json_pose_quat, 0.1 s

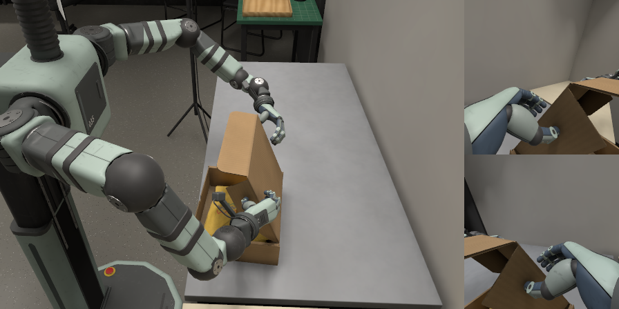R 528 -107 1020, -18 89 -43, 96 25 11, 39, tips 12 14 104, 17 65 105, 3 66 105, -10 66 102. L 552 155 1013, -34 -83 -44, -90 43 -11, 39, tips 14 -14 104, 18 -66 105, 3 -66 105, -11 -66 102. Base. Camera 505 -791 1702, -4 78 -63, 100 5 0
{"right": {"position": [0.528, -0.107, 1.020], "rotation": [0.394, -0.492, -0.687, -0.362], "gripper": 0.039, "thumb": [0.012, 0.014, 0.104], "index": [0.017, 0.065, 0.105], "middle": [0.003, 0.066, 0.105], "ring": [-0.010, 0.066, 0.102]}, "left": {"position": [0.552, 0.155, 1.013], "rotation": [0.422, 0.427, -0.733, 0.321], "gripper": 0.039, "thumb": [0.014, -0.014, 0.104], "index": [0.018, -0.066, 0.105], "middle": [0.003, -0.066, 0.105], "ring": [-0.011, -0.066, 0.102]}, "base": [0.000, 0.000, 0.000]}

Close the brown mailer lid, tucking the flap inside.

{"right": {"position": [0.522, -0.105, 1.016], "rotation": [0.382, -0.487, -0.694, -0.368], "gripper": 0.037, "thumb": [0.012, 0.016, 0.104], "index": [0.018, 0.065, 0.105], "ring": [-0.010, 0.065, 0.102]}, "left": {"position": [0.546, 0.154, 1.010], "rotation": [0.414, 0.423, -0.736, 0.330], "thumb": [0.015, -0.014, 0.105], "index": [0.018, -0.065, 0.105], "ring": [-0.011, -0.067, 0.102]}}
